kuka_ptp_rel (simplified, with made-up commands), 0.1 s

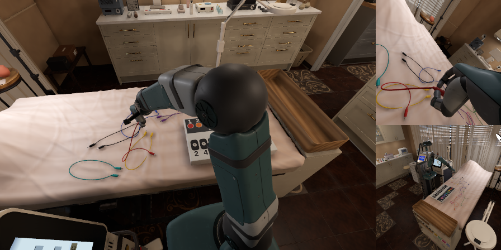R joints -27 17 112 14 4, 541 261 243, -2 4 -100, 92 40 0, 1, tips 17 36 106, 19 58 107, 6 45 63. Torso joints 620. Base. Head -12 49. Camera 16 157 798, 64 -14 -75, -21 -98 0

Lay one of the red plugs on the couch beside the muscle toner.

PTP_REL {A1 0.59, A2 -1.67, A3 -1.74, A4 3.68, A5 -1.13}
GRIP(0.6)
